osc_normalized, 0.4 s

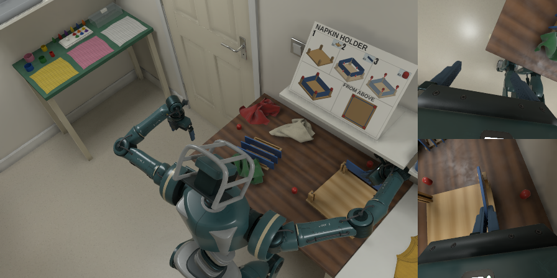R 585 -376 862, 15 59 -79, 97 -25 0, 5. L 310 420 959, 0 1 -100, 0 -100 -1, 110. Base. Camera -430 -529 2369, 43 45 -78, 59 -80 -14

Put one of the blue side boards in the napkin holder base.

[0.000, 0.001, -0.105, 0.000, 0.000, 0.000, 1.00, 0.000, 0.000, 0.000, 0.000, 0.000, 0.000, -1.00, 0.000, 0.000, 0.000]
